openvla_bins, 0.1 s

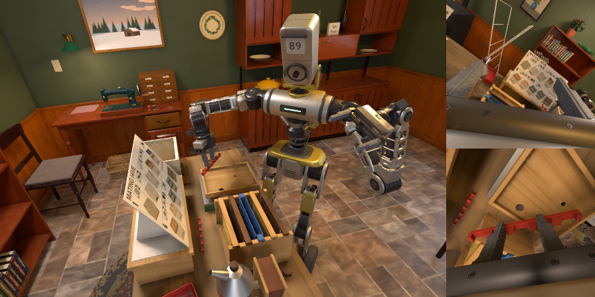R -61 57 1100, 22 88 42, 43 -47 77, 47. L 362 -48 704, -92 30 -27, -40 -75 53, 110. Base. Camera 826, -5 -86 -51

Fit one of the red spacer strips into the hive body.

121 125 133 129 134 132 86 128 128 128 128 128 128 255 128 128 128
